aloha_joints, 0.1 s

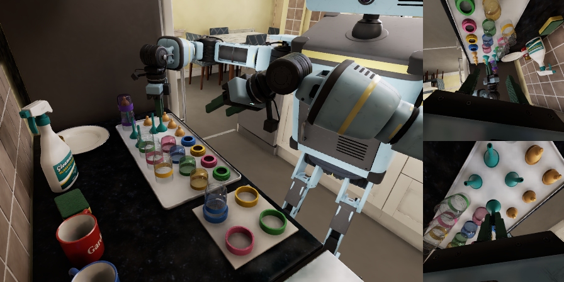R joints 112 82 -89 98 -88 94 -114, 416 -520 127, 1 1 -100, -76 -64 -1, 9. L joints 108 9 -76 93 -88 51 151, 449 -182 258, 7 -80 -60, 91 -20 37, 58. Torso joints 473. Base. Camera 881 215 516, -61 -60 -52, -71 71 1
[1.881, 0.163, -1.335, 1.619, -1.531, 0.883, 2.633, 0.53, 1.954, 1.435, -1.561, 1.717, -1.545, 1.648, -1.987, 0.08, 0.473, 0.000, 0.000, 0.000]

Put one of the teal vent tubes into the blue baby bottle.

[1.882, 0.164, -1.334, 1.620, -1.531, 0.883, 2.633, 0.53, 2.085, 1.392, -1.618, 1.786, -1.497, 1.709, -1.984, 0.05, 0.473, 0.000, 0.000, 0.000]
